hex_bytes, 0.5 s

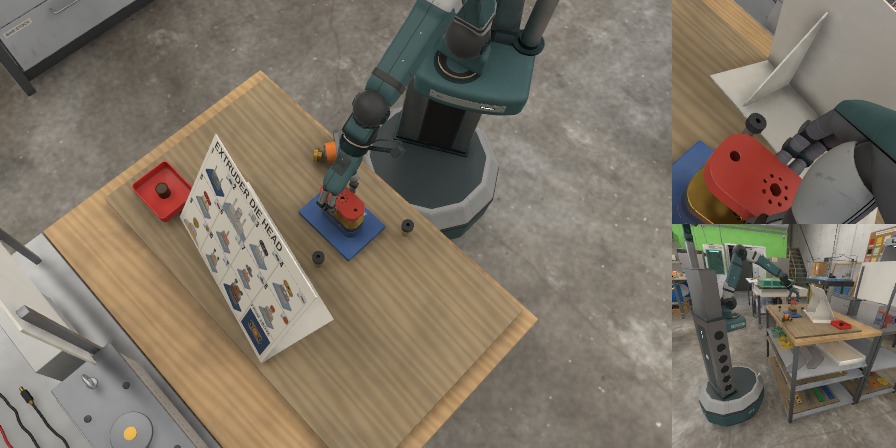R 29 1193 574, 6 100 -6, -70 0 -72, 50, tips 16 14 125, 21 78 126, 4 78 126. Base. Camera 2137, 1 92 39, 100 -1 0

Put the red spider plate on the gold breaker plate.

7FB7FA8408167FA806A2F7F2805801800800800800800800800800800
